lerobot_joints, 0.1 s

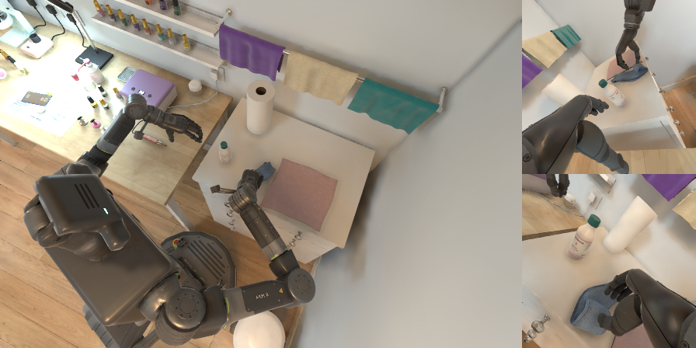R joints 58 33 -77 116 29 -68 52, 443 -20 377, 9 5 -99, 86 50 10, 35, tips 15 22 124, 21 72 126, 4 72 125, -12 72 122, -28 75 109. L joints 7 38 13 120 73 -86 -31, 392 280 431, 11 -14 -98, -63 75 -18, 96, tips 15 12 123, 21 -106 124, 4 -106 125, -13 -107 122, -28 -104 102. Torso joints 296. Base. Camera 148 -302 1397, 33 25 -91, 69 -73 5
{"right_j1.pos": 58.3, "right_j2.pos": 33.2, "right_j3.pos": -76.7, "right_j4.pos": 115.5, "right_j5.pos": 29.2, "right_j6.pos": -67.7, "right_j7.pos": 52.2, "right_grip.pos": 37, "right_thumb_x.pos": 14.5, "right_thumb_y.pos": 21.7, "right_thumb_z.pos": 124.0, "right_index_x.pos": 21.2, "right_index_y.pos": 72.0, "right_index_z.pos": 125.6, "right_middle_x.pos": 3.7, "right_middle_y.pos": 71.8, "right_middle_z.pos": 125.2, "right_ring_x.pos": -12.3, "right_ring_y.pos": 72.2, "right_ring_z.pos": 121.6, "right_little_x.pos": -27.9, "right_little_y.pos": 74.5, "right_little_z.pos": 109.2, "left_j1.pos": 7.1, "left_j2.pos": 38.2, "left_j3.pos": 12.8, "left_j4.pos": 119.9, "left_j5.pos": 73.1, "left_j6.pos": -86.0, "left_j7.pos": -30.6, "left_grip.pos": 100, "left_thumb_x.pos": 15.1, "left_thumb_y.pos": 12.0, "left_thumb_z.pos": 123.1, "left_index_x.pos": 21.1, "left_index_y.pos": -105.7, "left_index_z.pos": 124.2, "left_middle_x.pos": 4.0, "left_middle_y.pos": -106.2, "left_middle_z.pos": 125.3, "left_ring_x.pos": -12.5, "left_ring_y.pos": -106.9, "left_ring_z.pos": 121.5, "left_little_x.pos": -28.1, "left_little_y.pos": -104.4, "left_little_z.pos": 102.2, "t1.pos": 296.4, "forward.pos": 0.0, "left.pos": 0.0, "turn_left.pos": 0.0}

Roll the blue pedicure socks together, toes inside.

{"right_j1.pos": 50.7, "right_j2.pos": 37.7, "right_j3.pos": -76.7, "right_j4.pos": 122.5, "right_j5.pos": 12.1, "right_j6.pos": -63.6, "right_j7.pos": 59.1, "right_grip.pos": 46, "right_thumb_x.pos": 14.5, "right_thumb_y.pos": 16.8, "right_thumb_z.pos": 124.0, "right_index_x.pos": 21.2, "right_index_y.pos": 76.0, "right_index_z.pos": 125.6, "right_middle_x.pos": 3.7, "right_middle_y.pos": 76.8, "right_middle_z.pos": 125.2, "right_ring_x.pos": -12.3, "right_ring_y.pos": 77.2, "right_ring_z.pos": 121.6, "right_little_x.pos": -27.9, "right_little_y.pos": 78.2, "right_little_z.pos": 109.2, "left_j1.pos": 7.1, "left_j2.pos": 38.2, "left_j3.pos": 12.8, "left_j4.pos": 120.0, "left_j5.pos": 73.0, "left_j6.pos": -86.0, "left_j7.pos": -30.6, "left_grip.pos": 100, "left_thumb_x.pos": 15.1, "left_thumb_y.pos": 12.0, "left_thumb_z.pos": 123.1, "left_index_x.pos": 21.1, "left_index_y.pos": -105.7, "left_index_z.pos": 124.2, "left_middle_x.pos": 4.0, "left_middle_y.pos": -106.2, "left_middle_z.pos": 125.3, "left_ring_x.pos": -12.6, "left_ring_y.pos": -106.9, "left_ring_z.pos": 121.5, "left_little_x.pos": -28.2, "left_little_y.pos": -104.4, "left_little_z.pos": 102.2, "t1.pos": 296.4, "forward.pos": 0.1, "left.pos": 0.0, "turn_left.pos": 0.0}
